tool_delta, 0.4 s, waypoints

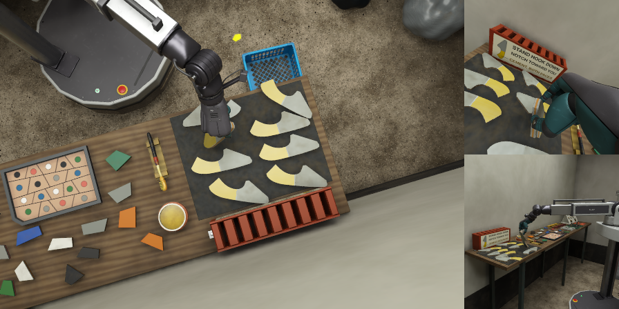R -17 1188 185, 16 99 1, 6 0 -100, 10, tips 15 27 122, 16 71 123, 7 32 71, -8 28 65, -17 31 57. Base. Camera 2144, 0 100 9, 100 0 0

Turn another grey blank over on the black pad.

R508491477507511471490t501515496i502484497m500500500r500501498l500500500 B500500500
